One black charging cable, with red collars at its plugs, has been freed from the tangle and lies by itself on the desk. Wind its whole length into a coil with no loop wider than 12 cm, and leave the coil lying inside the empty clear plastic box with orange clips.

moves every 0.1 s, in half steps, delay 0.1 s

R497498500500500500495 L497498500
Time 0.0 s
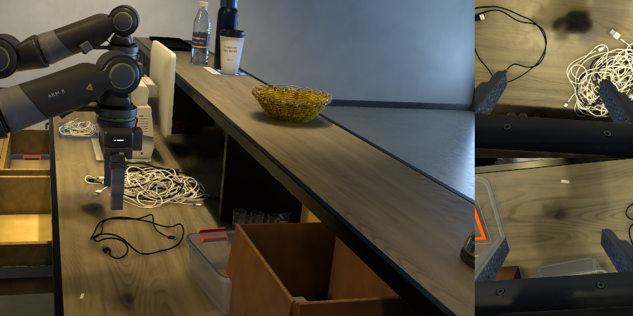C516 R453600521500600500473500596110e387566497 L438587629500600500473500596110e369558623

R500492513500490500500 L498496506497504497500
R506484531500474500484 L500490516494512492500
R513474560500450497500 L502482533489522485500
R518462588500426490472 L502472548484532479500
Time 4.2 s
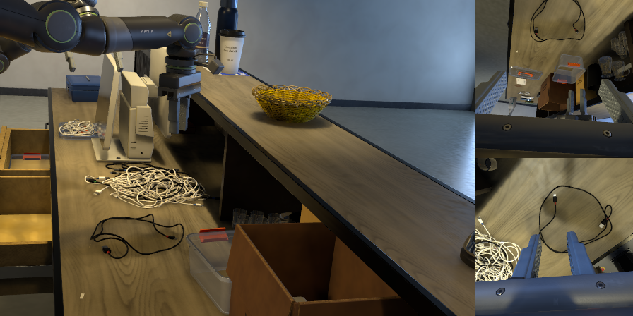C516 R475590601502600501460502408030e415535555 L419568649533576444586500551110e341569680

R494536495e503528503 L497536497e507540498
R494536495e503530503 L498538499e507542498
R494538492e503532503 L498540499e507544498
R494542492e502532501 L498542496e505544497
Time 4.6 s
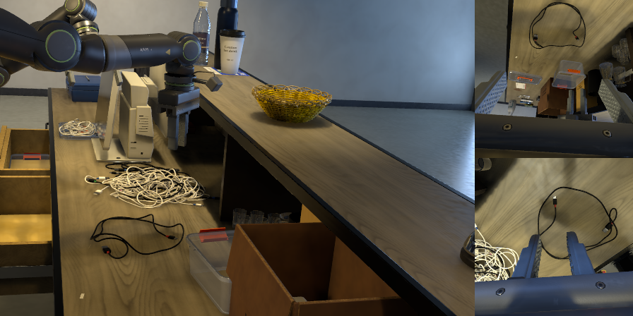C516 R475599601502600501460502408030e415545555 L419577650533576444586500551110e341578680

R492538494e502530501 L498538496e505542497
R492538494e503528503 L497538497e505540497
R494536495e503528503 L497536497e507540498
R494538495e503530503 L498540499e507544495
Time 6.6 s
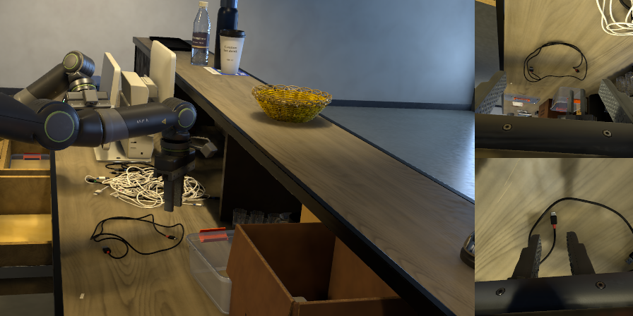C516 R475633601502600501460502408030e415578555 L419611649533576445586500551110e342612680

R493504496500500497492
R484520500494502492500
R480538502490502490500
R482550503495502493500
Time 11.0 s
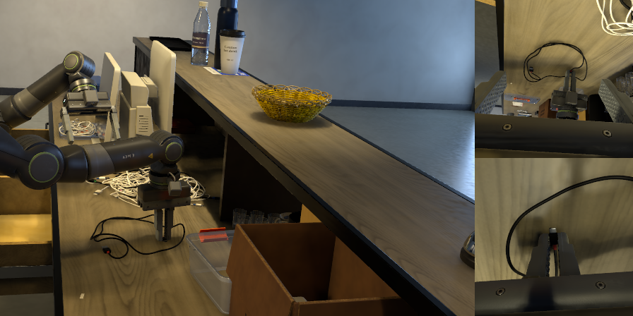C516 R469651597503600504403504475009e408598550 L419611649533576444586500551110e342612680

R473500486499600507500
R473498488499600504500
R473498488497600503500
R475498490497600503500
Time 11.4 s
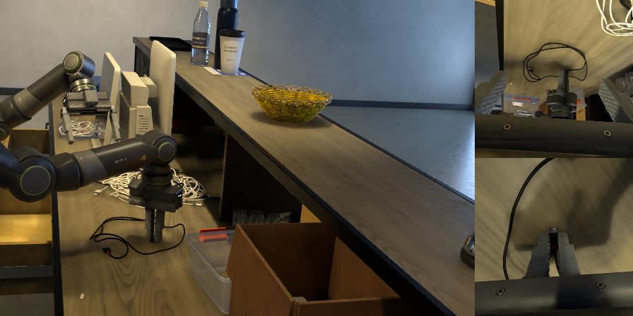C516 R464651594501600501413500550009e405604550 L419611649533576444586500551110e342612680

R476500491499598502500
R477500494500600500500
R478498498500600500500
R482498500500600500500
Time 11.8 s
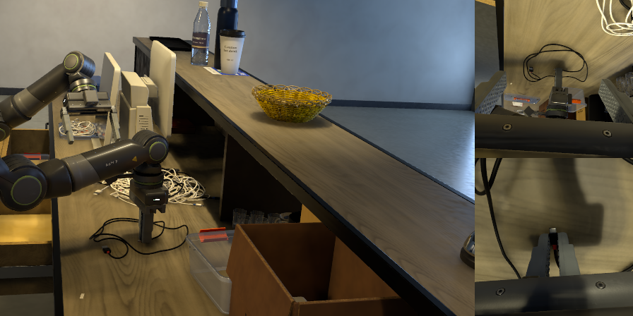C516 R459651593501600500472500596009e401608550 L419611649533576444586500551110e342612680

R485498503500600500500
R485500503502600501500
R485498503501600498500
R485498503500600500500
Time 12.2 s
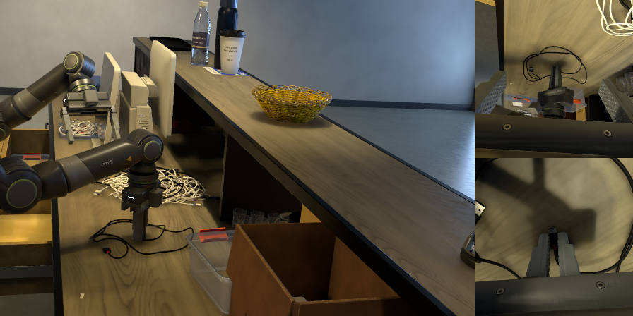C516 R457651594500600500538500592009e399609551 L419611649533576444586500551110e342612680

R486498504500600500500
R490498502500600500500
R496498499501600498500
R497498497501600498500
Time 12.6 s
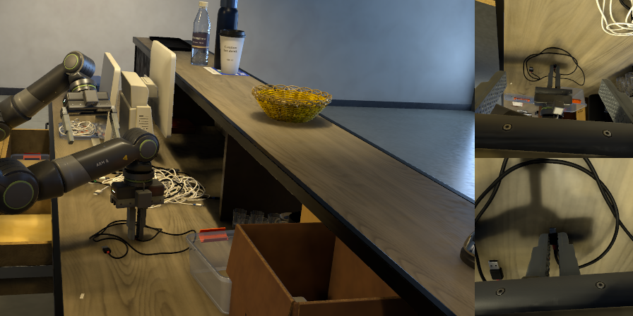C516 R455651596500600500595500531009e397610552 L419611649533576444586500551110e342612680

R497500497500600500500
R498500496500600500500
R498498496500596500500
R497498497500576500500
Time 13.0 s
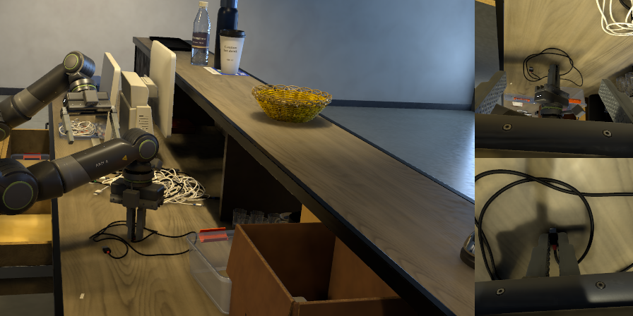C516 R455651595500600500590500457009e397610552 L419611649533576444586500551110e342612680

R498498499501554498500
R498498499501530498500
hold
hold
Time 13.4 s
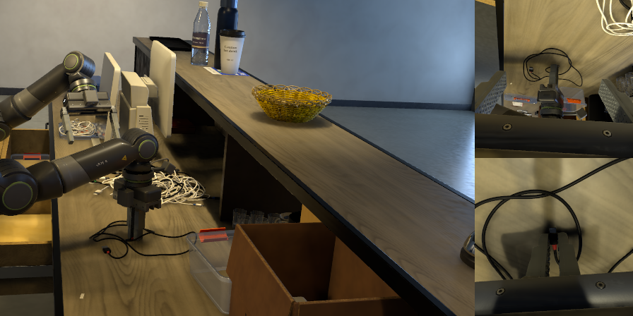C516 R455651596501600500576500435009e396611552 L419611649533576444586500551110e342612680

hold
hold
R497496495
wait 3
R503484500500486500500
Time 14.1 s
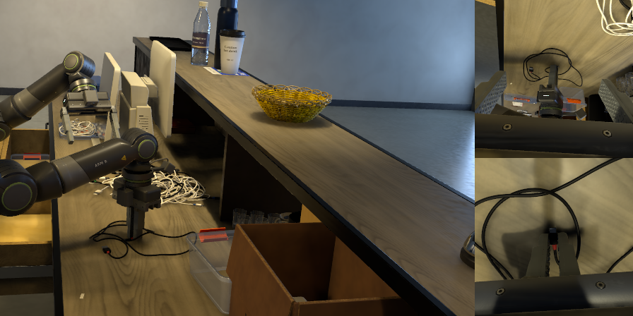C516 R454651595501600500576500435009e396611552 L419611649533576444586500551110e342612680

R508468506500466500500
R516458516500444500500
R522454523500426500500
R528464536501418498500
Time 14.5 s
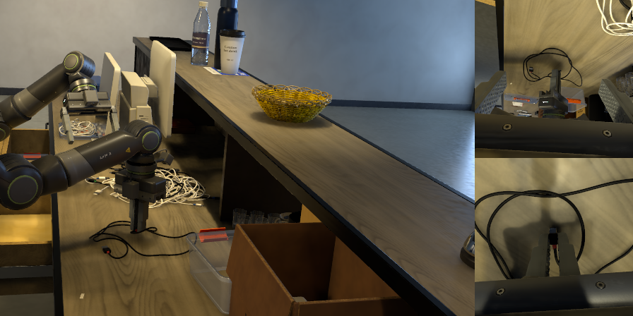C516 R457644598500600500593500463009e402603554 L419611649533576444586500551110e342612680

R531480547503416497500
R530488551505416491500
R529492550508414484500
R522504549510416482500
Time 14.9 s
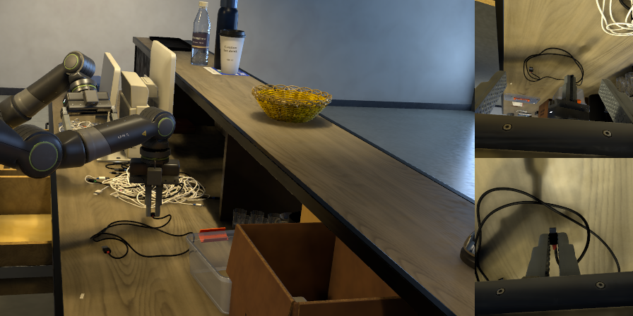C516 R465640609504600503596495527009e407589559 L419611649533576444586500551110e342612680

R513518544508422481500
R503532531505438481500
R494540516504458485500
R495534503502476491500
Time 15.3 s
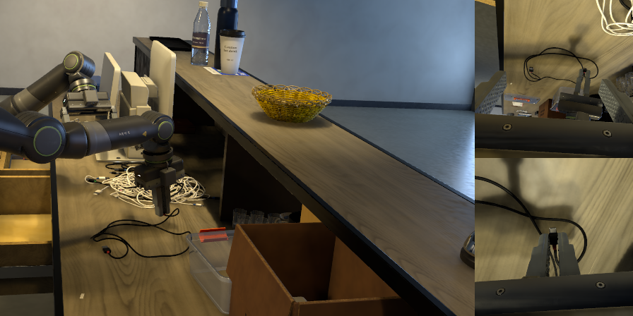C516 R468646618514598512568481571009e406589561 L419611649533576444586500551110e342612680

R494522498501490496500
R494508495
hold
hold
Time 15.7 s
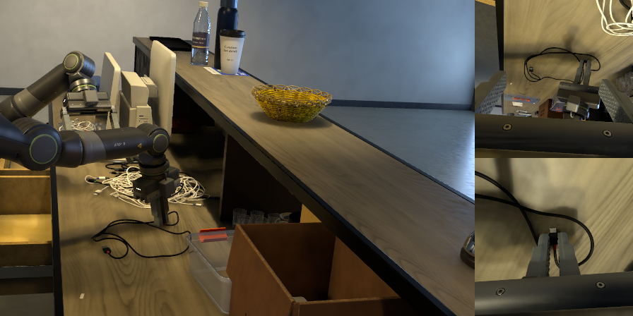C516 R467650619516598514562479576009e405591560 L419611649533576444586500551110e342612680

hold
hold
R495496493
R494496492
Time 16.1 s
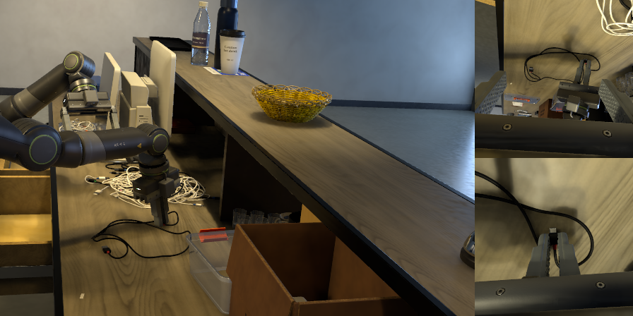C516 R467650619516598514562479576009e405591560 L419611649533576444586500551110e342612680

hold
hold
hold
R495496496500500500515
hold
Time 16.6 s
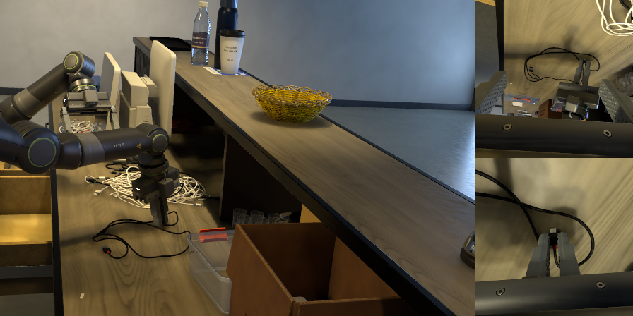C516 R467650618516598514562479576009e404592560 L419611649533576444586500551110e342612680

hold
hold
hold
hold
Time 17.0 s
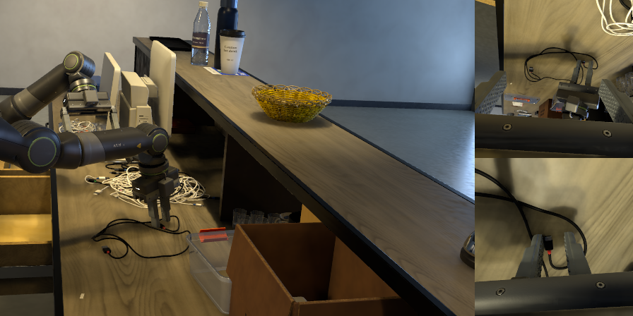C516 R467650618516598514562479576024e404592560 L419611649533576444586500551110e342612680

R495488496499500502500
R495472496497500503500
R499458489496498505500
R505450481495492503500
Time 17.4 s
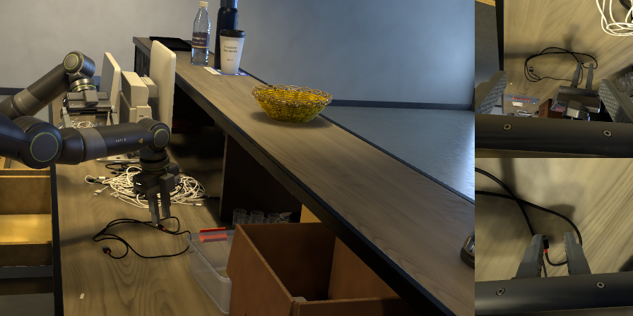C516 R467645618513598512562482577024e406588561 L419611649533576444586500551110e342612680

R514458467494486501503
R526476449496476499500
R530490445496474499500
R525494454494480501500
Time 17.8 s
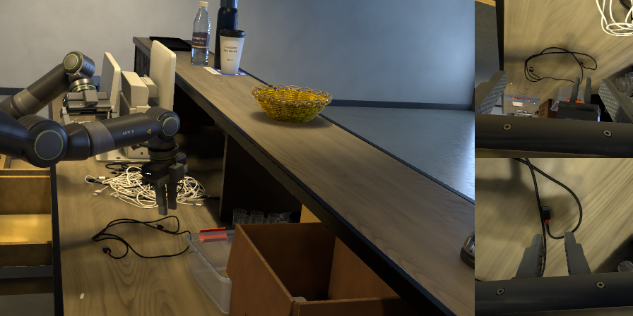C516 R473639609512599510549485586024e410588556 L419611649533576444586500551110e342612680

R513496469494486501500
R501496486497494500500
hold
hold
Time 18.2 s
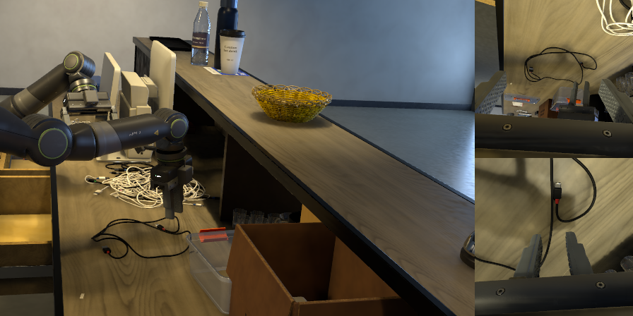C516 R475639606511599508544488589027e412586555 L419611649533576444586500551110e342612680

R497498495
hold
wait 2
R507510485500496497495
R518524476502492494500
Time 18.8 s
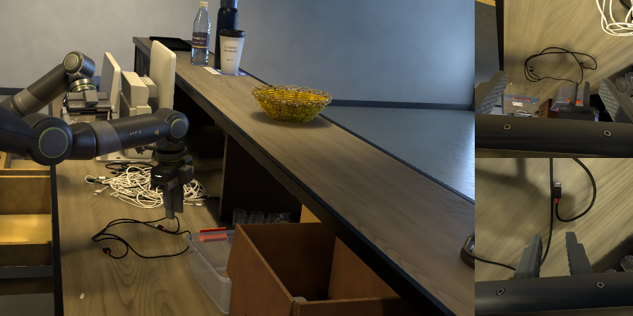C516 R476640605511599508543488590027e412586555 L419611649533576444586500551110e342612680

R518536476504492493500
R510540482504494493500
R502534488502498494500
R497524495504500495495
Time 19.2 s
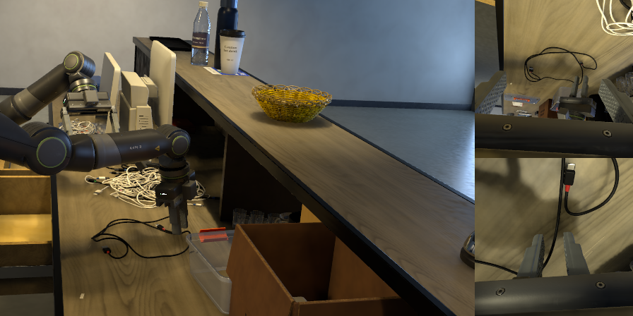C516 R480649602516598511538484591022e412590552 L419611649533576444586500551110e342612680

hold
R495500496501500498495
R497496497501500498500
R495498496501500498497
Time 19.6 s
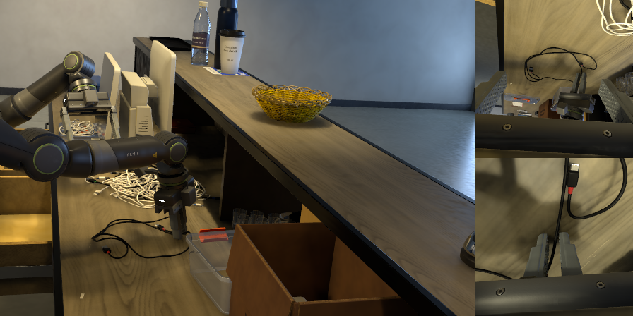C516 R480650602517598512538482591012e411593551 L419611649533576444586500551110e342612680

hold
R495498496500500500497
hold
R495496496500500500497
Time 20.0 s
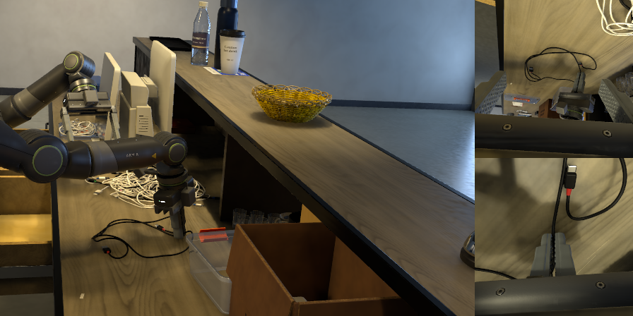C516 R480650602517598512538482591003e411593551 L419611649533576444586500551110e342612680

hold
R497498495
R497498495500500500505
hold
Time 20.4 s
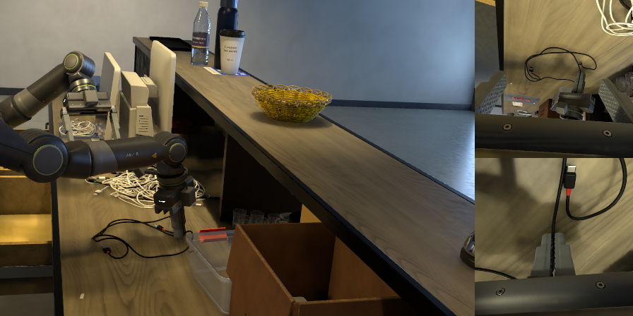C516 R480650602517598512538482591002e411593551 L419611649533576444586500551110e342612680

R495498496
hold
hold
hold
R492482494499500504500
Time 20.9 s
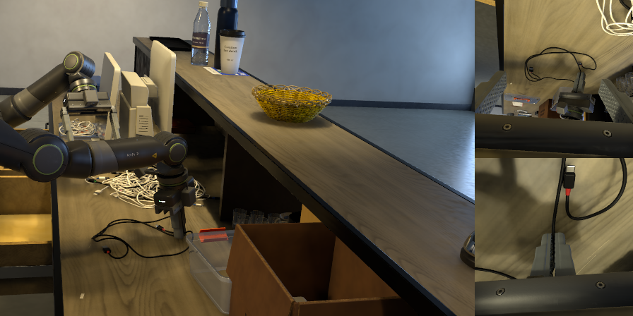C516 R480650602517598512538482591003e411593551 L419611649533576444586500551110e342612680

R489464491496500507500
R488444498503502500500
R488434508512506492500
R492446525515514489500
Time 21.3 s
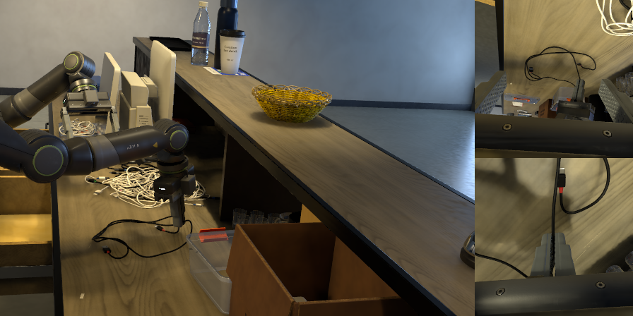C516 R479641602517598513539481590003e411593551 L419611649533576444586500551110e342612680

R501460543516520490500
R508482559519526493500
R512504564521532494500
R510518557521530494500
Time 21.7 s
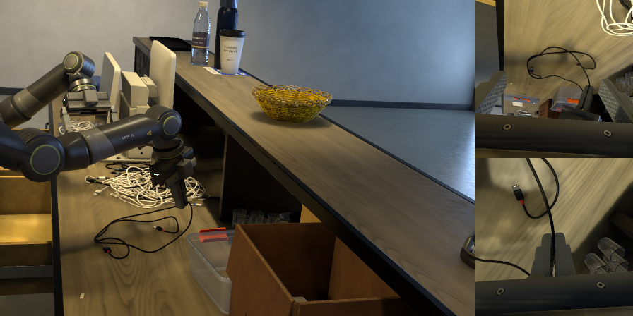C516 R480636615527593523555465576003e409591555 L419611650533576444586500551110e342612680

R507526542519524493500
R504538524515518494500
R501546508514514496500
R499538502512510495500
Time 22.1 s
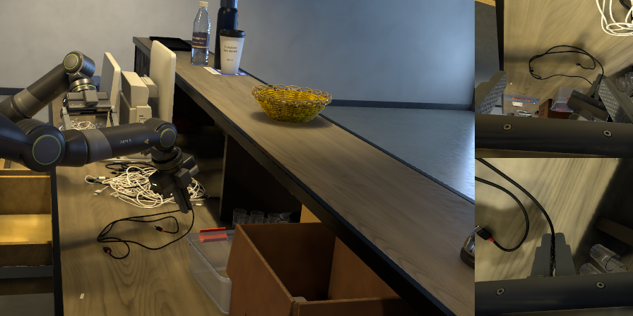C516 R482644622535589529564455562003e407591558 L419611649533576444586500551110e342612680

R496528499511506493500
hold
R495502496
hold
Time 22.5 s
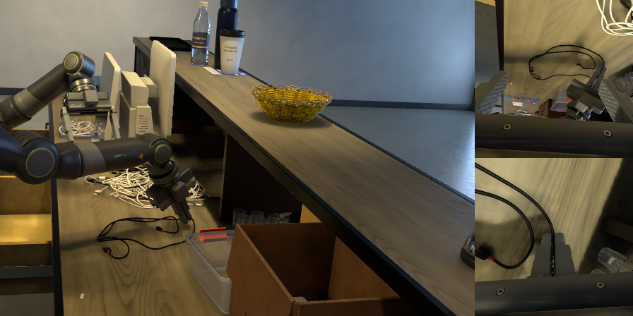C516 R482648623538587533564450558003e405595557 L419611649533576444586500551110e342612680

hold
hold
R495496496500500500511
hold
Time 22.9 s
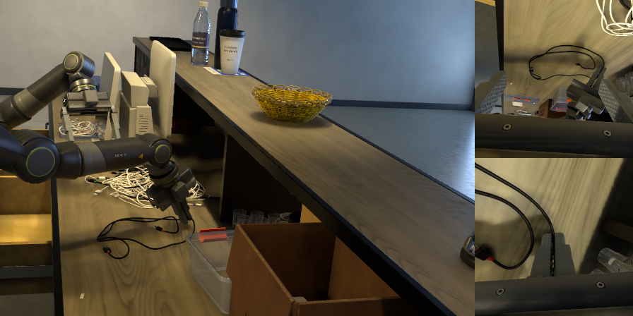C516 R482648623538587532564450558003e405595557 L419611649533576444586500551110e342612680

hold
hold
hold
hold
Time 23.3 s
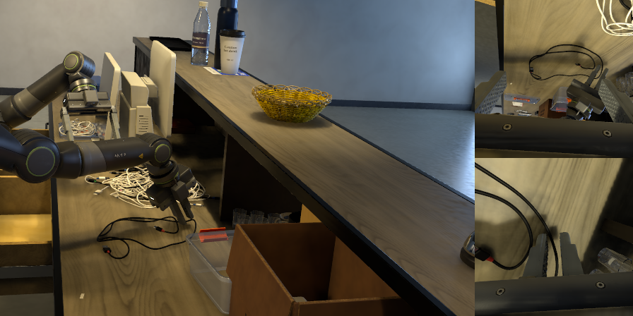C516 R482648623538587532564450558014e405595557 L419611649533576444586500551110e342612680

R497494495
R494476492495496503500
R490460490486486507500
R486454489476464501500
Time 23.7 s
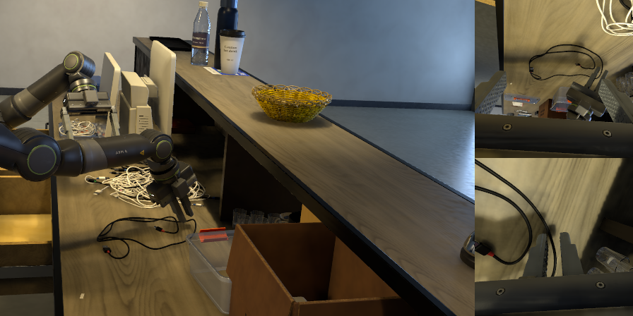C516 R482644622534589530562455564014e407592557 L419611649533576444586500551110e342612680

R482460485468442494503
R478474482466422490500
R480484483466410488505
R480490483465404486500
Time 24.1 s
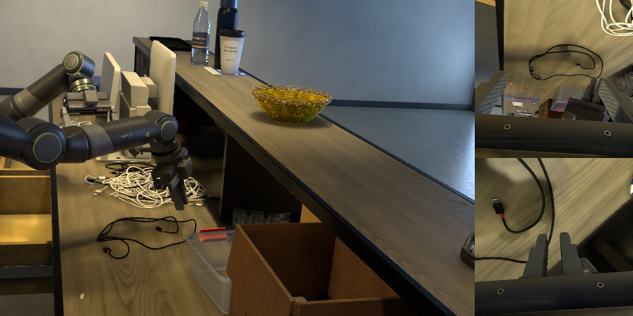C516 R478638620526594523514473595014e408589558 L419611649533576444586500551110e342612680

R477490484465402489507
R477490484468402492500
R479490485471402491500
R480492483474400491500
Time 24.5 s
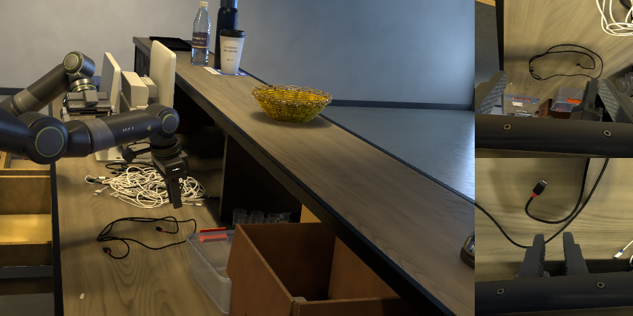C516 R474636617519597516442498581021e409586559 L419611649533576444586500551110e342612680

R479496485478400492500
R480500486478400495500
R482500485477398497503
R483500486480398496500
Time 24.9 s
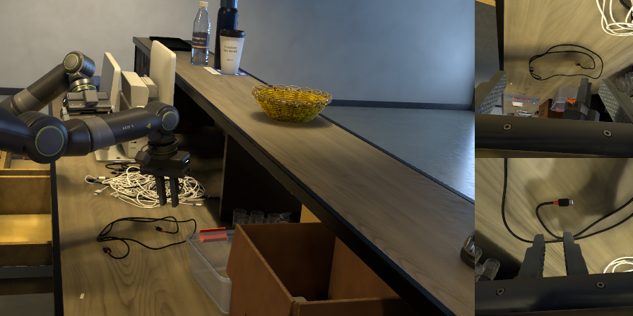C516 R471636615513599511402511517021e409585559 L419611649533576444586500551110e342612680

R483502486485398496504
R480500486485398496500
R482500485487398497500
R480500486486398501500
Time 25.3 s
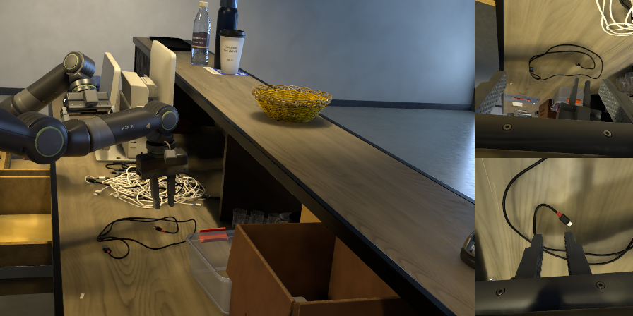C516 R468637613508599508420511442025e408587559 L419611649533576444586500551110e342612680

R483500486486400501500
R486500489492416501500
R488500490496436499500
R491498492498464499500
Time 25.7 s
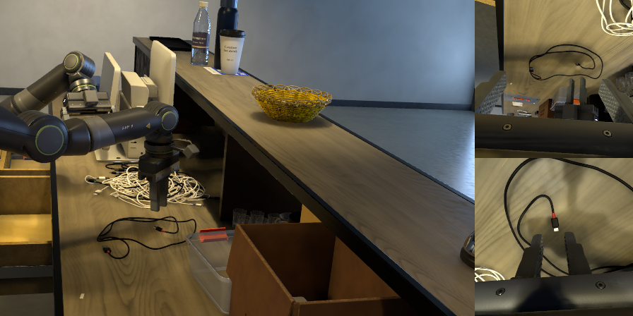C516 R465638611504600504466505406025e408586559 L419611649533576444586500551110e342612680

hold
hold
hold
hold
R500516497500498500500
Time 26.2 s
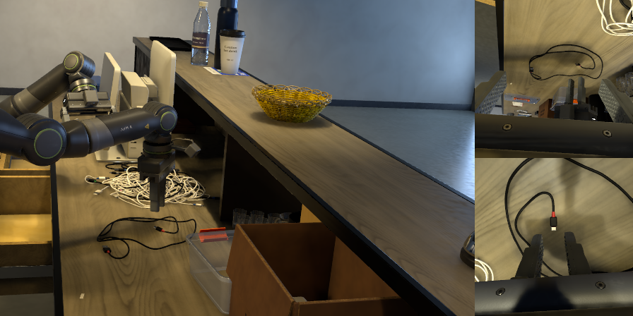C516 R465638611504600504475505403025e408587559 L419611649533576444586500551110e342612680

R504536498
R504546498503498497500
R503544497504498495500
R498536496505498494500
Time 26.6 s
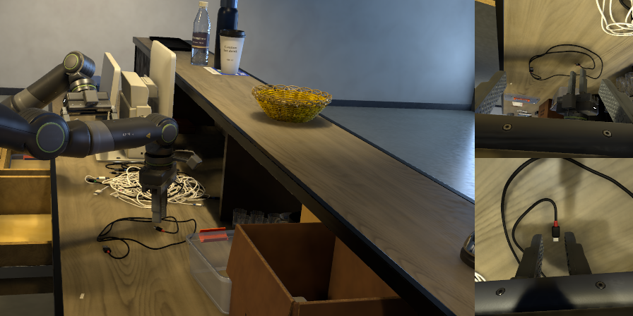C516 R467648612505600505477506403025e409585560 L419611649533576444586500551110e342612680

R498520496505500494475
R494510495
hold
hold
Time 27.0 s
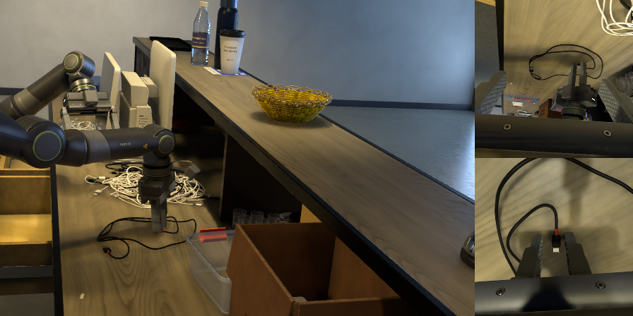C516 R467651612508599507477509403025e407589559 L419611649533576444586500551110e342612680

hold
hold
hold
hold
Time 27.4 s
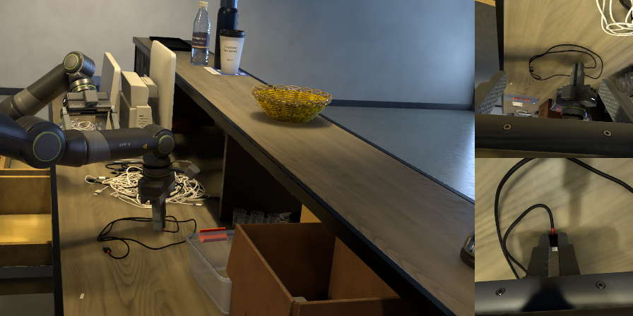C516 R467651612508599507477508403009e407589559 L419611649533576444586500551110e342612680

R492496494502522501500
R489496491502546504500
R483498489504572508500
R482498488504592508500
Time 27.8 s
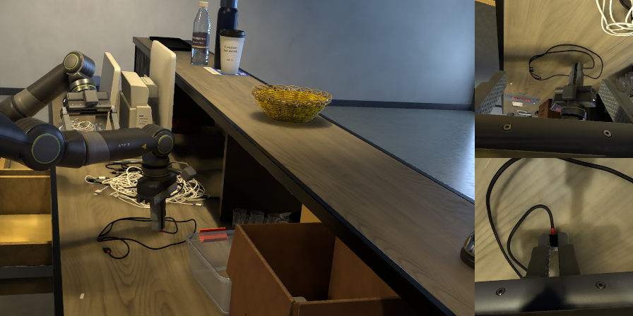C516 R465651611507600506446509416009e407591558 L419611649533576444586500551110e342612680

R480498486504600508500
R480498486501602508500
R483498486501604508500
R484498484502604507500
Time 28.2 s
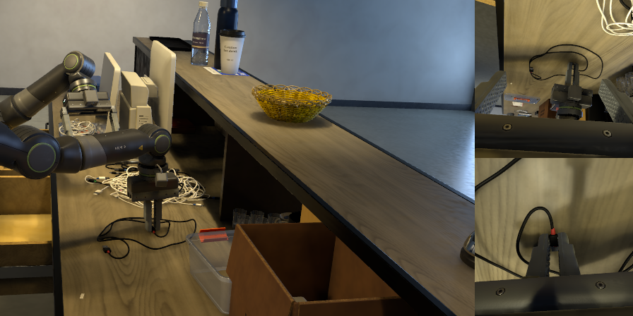C516 R462651609504600503402505478009e405594558 L419611649533576444586500551110e342612680

R484500484501602506500
R486500486499602504500
R486498486499602504500
R486500486499602504500
